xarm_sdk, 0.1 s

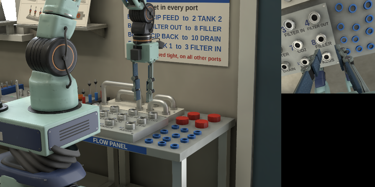R 419 -39 141, 0 0 -100, 0 -100 0, 38. Base. Camera -890 -911 527, 81 54 -24, 55 -83 -2
arm.set_servo_cartesian([419.4, -39.0, 140.8, -179.7, 0.2, 0.2])
arm.set_gripper_position(232)
base.move(0.0, 0.0, 0.0)

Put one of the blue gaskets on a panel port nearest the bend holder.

arm.set_servo_cartesian([428.3, -83.8, 112.4, -180.1, 0.0, 0.1])
